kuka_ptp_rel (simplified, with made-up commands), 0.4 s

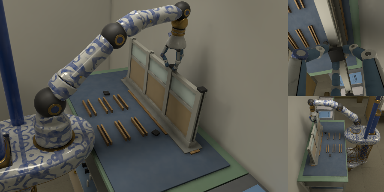R joints -6 42 0 40 0 97 51, 627 62 323, 0 0 -100, 71 -71 0, 33, tips 0 -26 147, 20 12 146, -21 12 146. Torso joints 584. Base. Camera -46 -853 818, 43 74 -51, 89 -46 9

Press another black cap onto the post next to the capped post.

PTP_REL {A1 -0.03, A2 -0.40, A3 -0.02, A4 2.35, A5 0.01, A6 -1.90, A7 0.02}
GRIP(17.8)
